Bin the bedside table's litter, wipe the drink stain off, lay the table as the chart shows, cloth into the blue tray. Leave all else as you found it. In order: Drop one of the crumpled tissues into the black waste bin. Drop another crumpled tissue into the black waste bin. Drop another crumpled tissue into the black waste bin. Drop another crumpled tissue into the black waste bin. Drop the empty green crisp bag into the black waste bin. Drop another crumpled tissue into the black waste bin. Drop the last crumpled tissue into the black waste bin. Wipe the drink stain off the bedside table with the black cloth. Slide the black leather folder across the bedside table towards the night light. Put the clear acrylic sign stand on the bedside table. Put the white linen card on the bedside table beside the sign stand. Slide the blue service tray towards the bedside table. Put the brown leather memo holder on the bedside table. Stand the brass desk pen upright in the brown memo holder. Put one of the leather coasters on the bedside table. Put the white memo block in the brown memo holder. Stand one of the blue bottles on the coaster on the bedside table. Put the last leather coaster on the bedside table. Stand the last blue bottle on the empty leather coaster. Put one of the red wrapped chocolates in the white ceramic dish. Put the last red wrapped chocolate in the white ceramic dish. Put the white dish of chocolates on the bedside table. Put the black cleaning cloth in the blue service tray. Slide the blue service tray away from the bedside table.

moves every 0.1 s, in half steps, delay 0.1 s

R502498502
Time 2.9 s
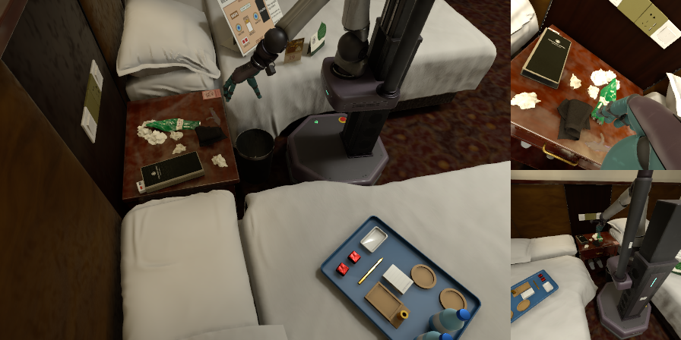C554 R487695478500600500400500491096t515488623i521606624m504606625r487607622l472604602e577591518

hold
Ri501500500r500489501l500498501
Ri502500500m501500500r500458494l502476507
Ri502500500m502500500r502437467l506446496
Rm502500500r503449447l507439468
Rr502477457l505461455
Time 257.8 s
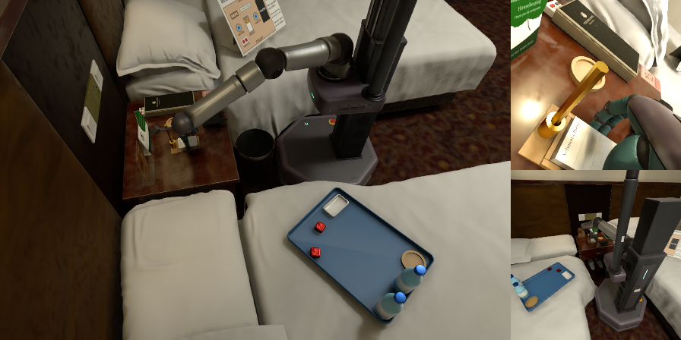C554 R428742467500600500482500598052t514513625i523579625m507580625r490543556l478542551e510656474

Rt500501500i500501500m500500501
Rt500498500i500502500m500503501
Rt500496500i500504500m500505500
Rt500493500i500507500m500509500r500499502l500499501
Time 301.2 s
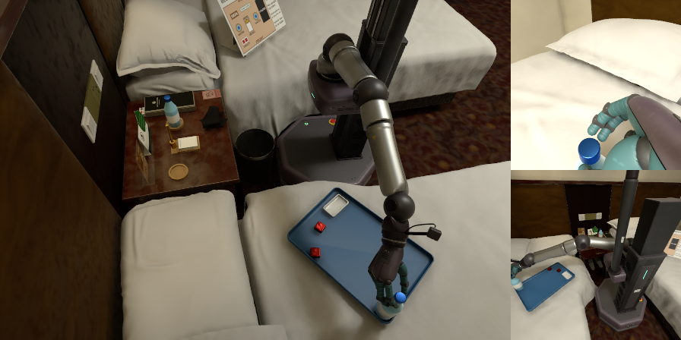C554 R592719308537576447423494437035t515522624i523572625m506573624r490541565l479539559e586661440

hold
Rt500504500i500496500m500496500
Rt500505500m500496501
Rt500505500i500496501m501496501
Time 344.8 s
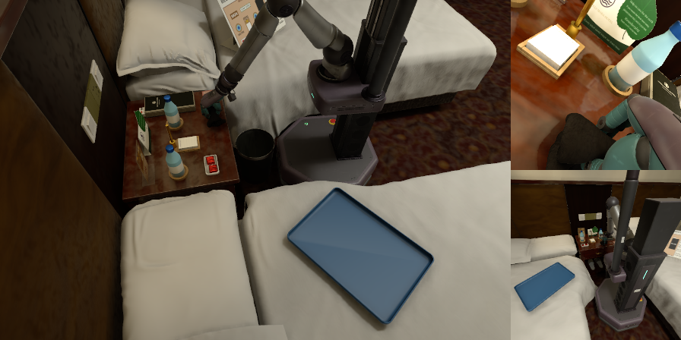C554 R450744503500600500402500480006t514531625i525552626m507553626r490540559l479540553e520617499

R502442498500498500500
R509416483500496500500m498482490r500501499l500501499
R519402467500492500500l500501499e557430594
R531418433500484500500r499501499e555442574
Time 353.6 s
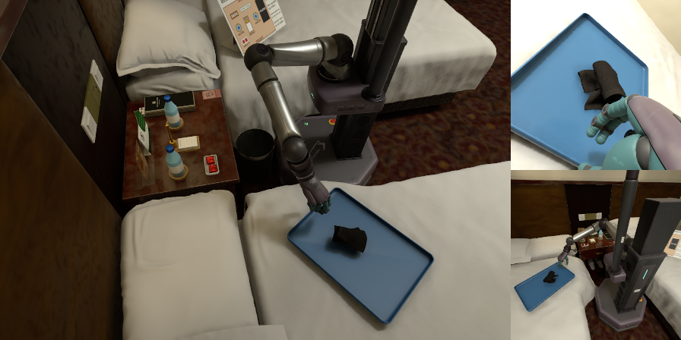C554 R550741391500600500568500426030t515524625i524569625m506569625r490540566l478539560e501660488

hold
hold
R502520502502498500500t500503500i500497501m500498500
R502540502t500508498i500498500m500497499r500500499l501500499
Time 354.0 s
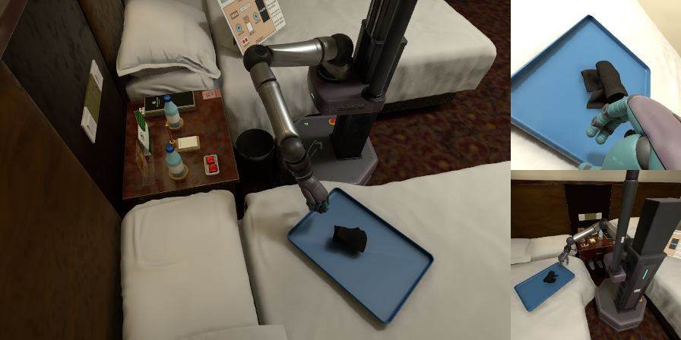C554 R549741391500600499569500428030t515524625i524569625m506569625r490540566l478539560e500662489

R504554503t500503500i500497500m500498500r500500499
R504552501i500499500r501500500
R502536500r500500501
R502518500t500499500
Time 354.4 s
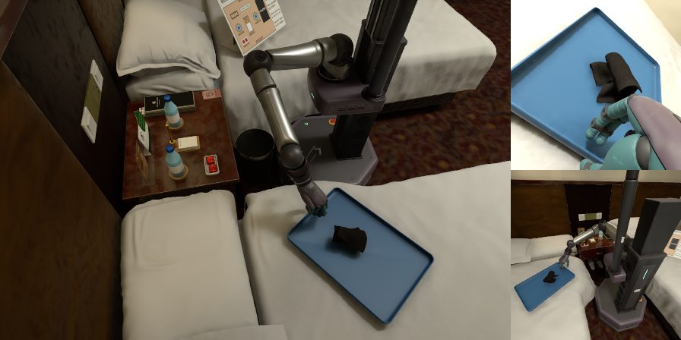C554 R550750392500600500570500428024t515528624i524566625m506567625r490540566l479539559e500666487

hold
R502500502
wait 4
R500502500
R500506500
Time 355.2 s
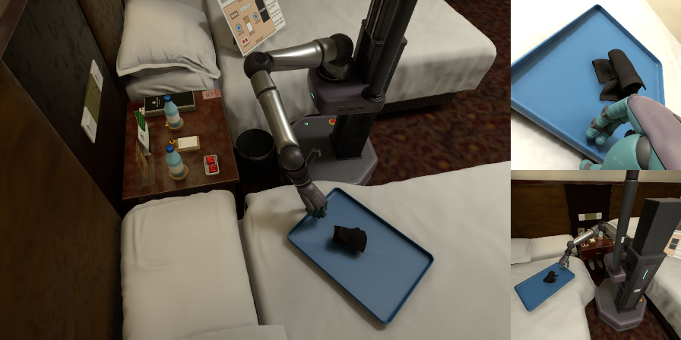C554 R550751391500600500570500428024t515527624i524566626m506567625r490540566l479539559e500667487

R502512500
R502512502
R502498502
hold
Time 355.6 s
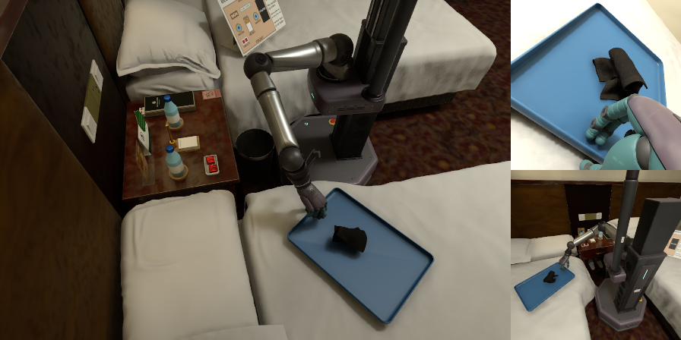C554 R550752391500600500570500428024t515527624i524566625m506567625r490540566l479539559e501668486

hold
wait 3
Rt500502500i500498500m500498500
Rt500505500i500495500m500495500
Rm500495500
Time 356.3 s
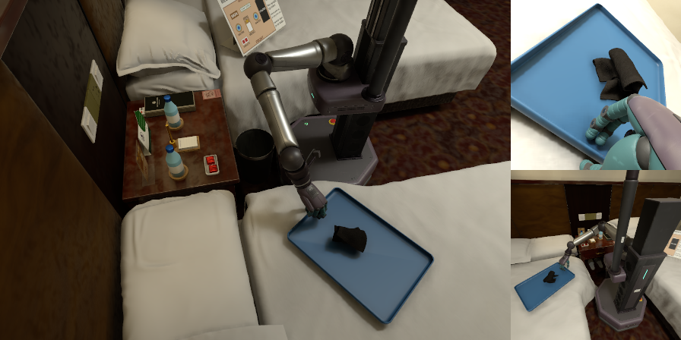C554 R549752391500600500570500428024t515528624i524566626m506566625r490540566l479539559e501668486

Rt500504500i500494500m500495500
Rt500504500i500494500m500495500
Rt500504500i500494500m500495500
Rt500504500i500493500m500495500
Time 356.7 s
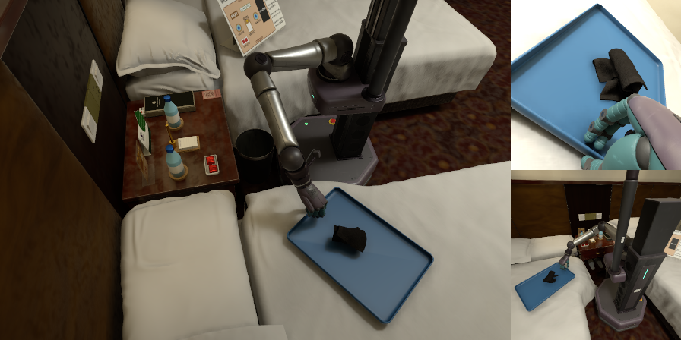C554 R550752391500600500570500428012t515533624i524560626m506560625r490540566l479539559e501668486

Ri500493499m500495500
Rt500499500i500494499m500495500
Rt500504499i499497499m500499499
Rt501517494i498493497m499495496r500500498l500501499
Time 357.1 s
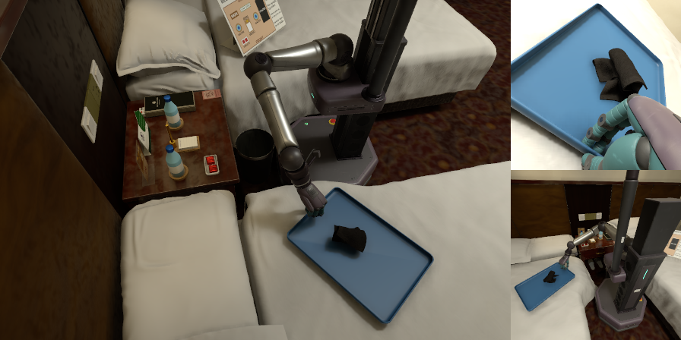C554 R549752391500600500570500428003t515535625i524552626m507553626r490540566l479539559e501668486

Rt503529487i496488494m499490493r500500497l500500497
Rt504532484i496485493m499487493r500500497
Ri496484492r500500497l501500497
Rr500500497
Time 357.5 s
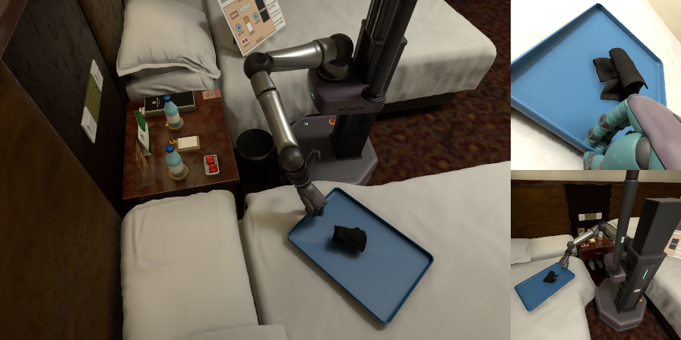C554 R549752391500600500570500428000t515539624i522552625m507552624r490540564l479539557e501668486

Rt504530485r500500497l501501498
Rr500500497l500500498
hold
Ri494485493r500501497l500500498
hold
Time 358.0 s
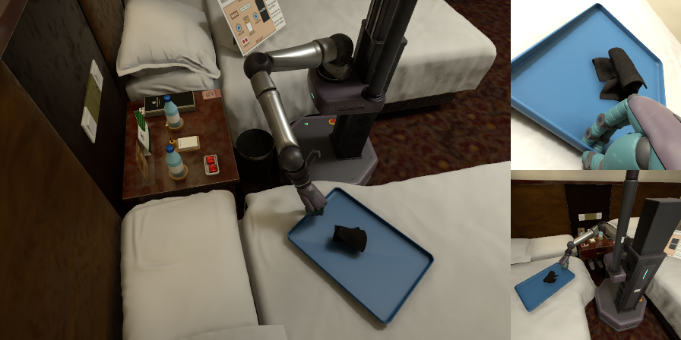C554 R549752391500600500569500428000t516538624i526551625m509551624r490540560l479540554e501668486

hold
Ri500484492m497488493r500501498l500501499
hold
hold
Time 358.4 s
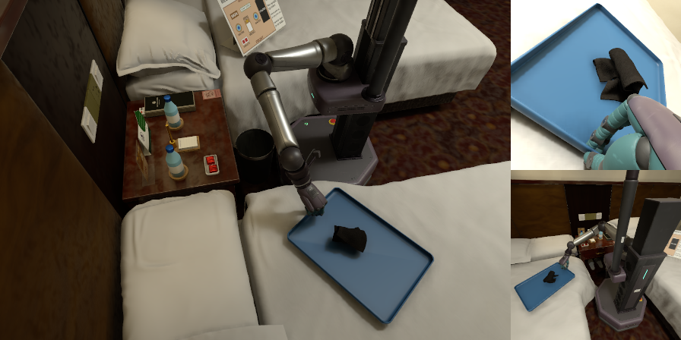C554 R550752391500600500570500428000t514538624i519551625m507552624r490541557l479540552e501668486

R504498499i498485493r499502499l500501499
R507498493
R515498487
R522496480
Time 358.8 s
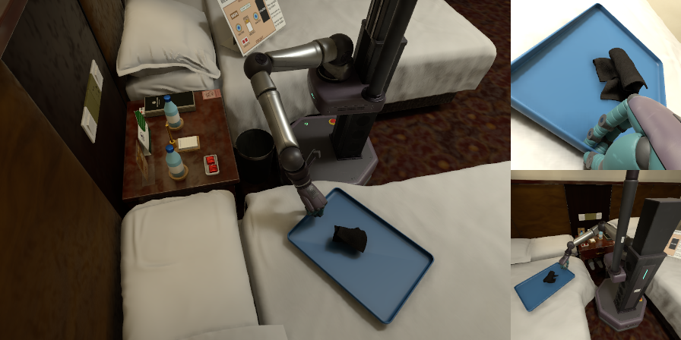C554 R550752391500600500570500428000t515538624i523551625m504551624r490543556l478541551e501668486

R530496471500502500500
R535496466
R539496459
R543496455498502500500
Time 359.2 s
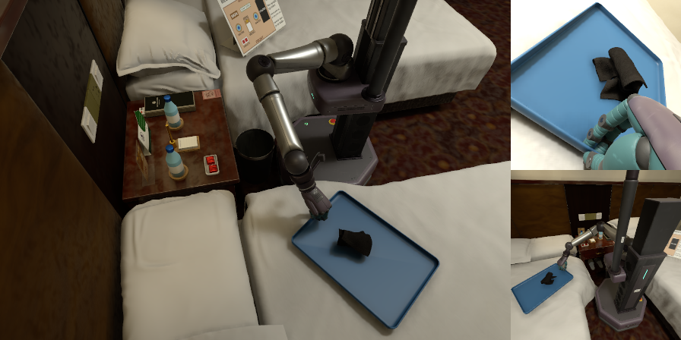C554 R553752387500600501569500428000t515538624i523551625m504551624r490543556l478542551e503668481

R546496452
R548496452500504500500
R548496450
R549498448
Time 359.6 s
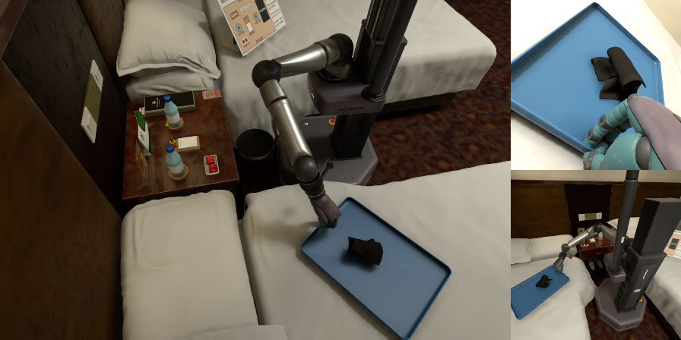C554 R560752379500600500568500427000t515538624i523551625m504552624r490543556l478542551e508668474

R548498450498502500500e540512453
R548498452498502500500e539514457
R545498456e539514459
R540498459500502500500e538512462
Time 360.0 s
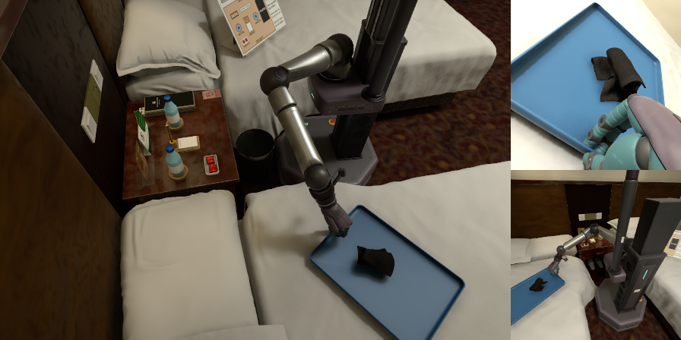C554 R568752371500600500567500426000t514537624i523550625m504551623r490543556l478542551e515669466

R533498464
R528496471
R523496478498502500500
R517496485
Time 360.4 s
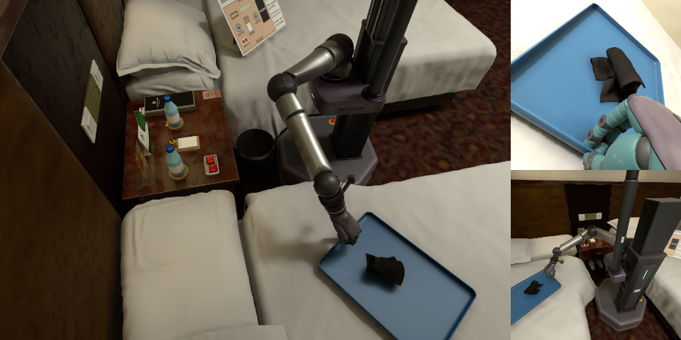C554 R574752365500600501567500426000t514537624i523550625m504551623r490543556l478542551e521670460

hold
hold
hold
hold
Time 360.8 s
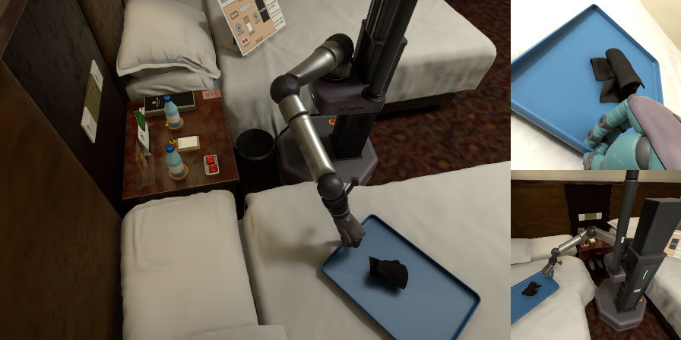C554 R576751363500600500566500425000t514537624i523550625m504551623r490543556l478542551e523671458

hold
R500500502
R500502502t503524490i498489495m501491495
Rt501509497i499496498m500497498
Rt500499500i500501500m500501500
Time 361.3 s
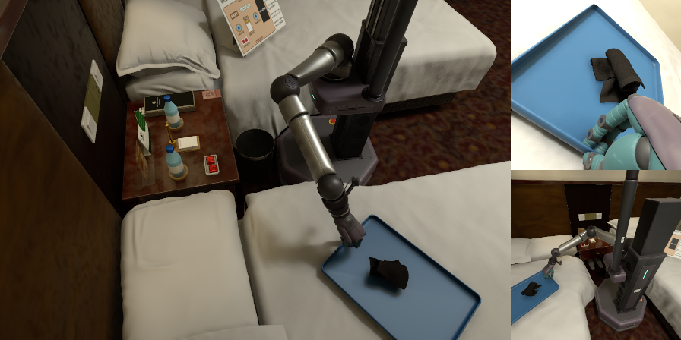C554 R576752362501600500566499425000t515537624i524550625m506551623r490543556l478542551e523671458

Rt499497500i499503500m499503500
Rt500495500i500505500m499505500
Rt500490500i501513501m500512501r500498504l500499504
Rt500493500i501515500m501511501r500499504l500499503
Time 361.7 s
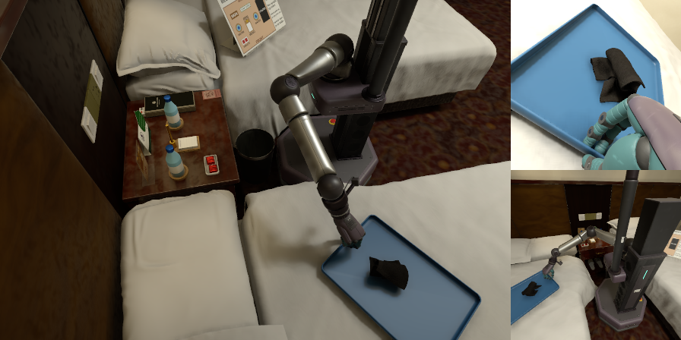C554 R576752362500600500566499425005t514534624i523553625m504554624r490543556l478542551e523671458

R502500500t500497500i500513500m502507501r500498507l501498505
Rr500500504l500500503
Rr500500504l500501503
R502498502t500497500i500504500m500504500r500500502l500500502
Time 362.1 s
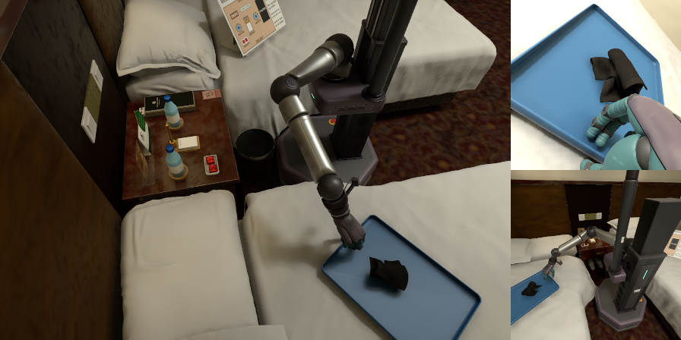C554 R576752362501600500566499425023t515528624i523568625m506565625r490541563l478540556e523671458

R502488502i500503501m500504501r500500502
R502474502t500495501i500504501m500507501
R500452500t500496500i500501500m500504500r500500501l501500501
R500434502t500494500i500503500m500505500r500499501l501500501
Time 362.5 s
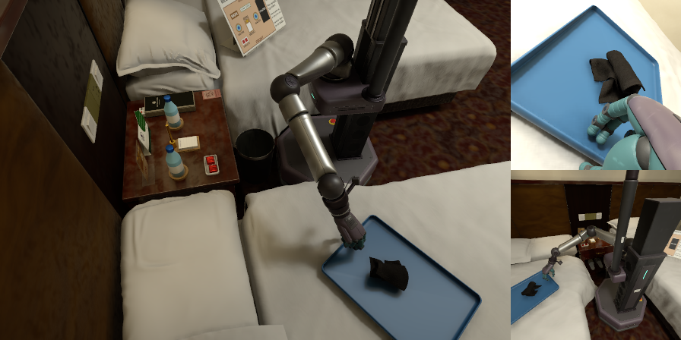C554 R576750362500600500566500425032t514524625i523572625m506570626r490541565l478540558e523670458

R500416512
R499406526t501495500i500505500m500505500l500499501e485440526
R497404546i500503500e476434538
R495412558t500495500i500504500m500505500e473434546
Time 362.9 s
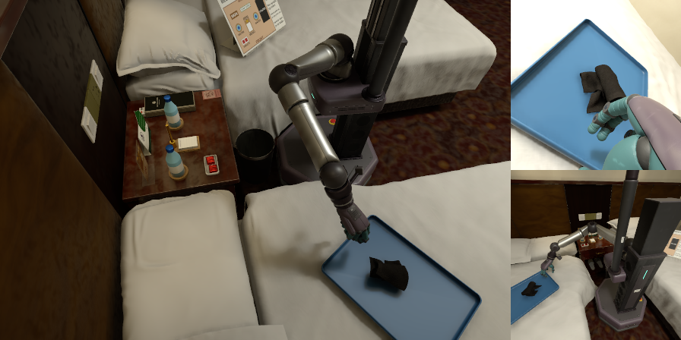C554 R576736365500600499566499425042t515519624i523576625m506575625r490540566l478539559e521662461

R497428560e473444548
R498446553
R499468535502500500500t500499500
hold
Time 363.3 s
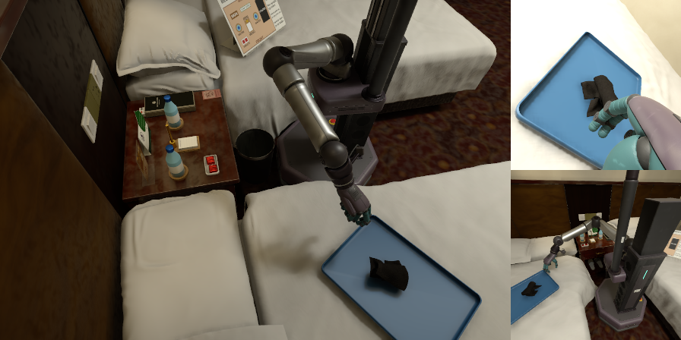C554 R575725374500600499566499425049t515515624i523579625m506579625r490540566l478539559e517652469

R501494506
hold
hold
hold
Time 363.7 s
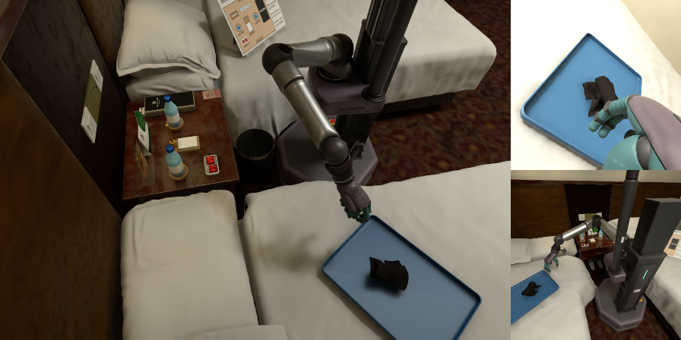C554 R575724375500600500566500425050t515514624i523579625m506579625r490540566l478539559e516650470

hold
hold
hold
hold
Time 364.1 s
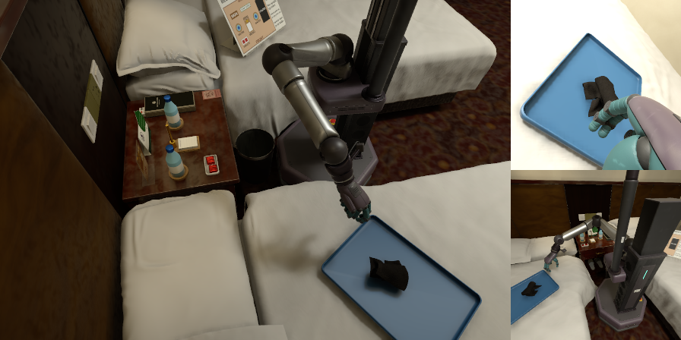C554 R575724375500600500566500425050t515514624i523579625m506579625r490540566l478539559e516650470

hold
hold
hold
hold
